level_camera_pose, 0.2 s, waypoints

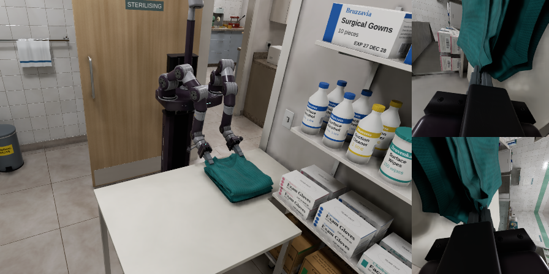R 128 946 1392, 45 38 -81, 20 -92 -33, 9. L 320 947 1512, 45 39 -81, -19 92 34, 6. Base. Camera 1815, 5 48 87, 99 -10 0
R532737598545538419520408467009 L580737628545539419481592534006 B500500500

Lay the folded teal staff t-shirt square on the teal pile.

R532737598545539419520408467007 L580737628545539419481592534005
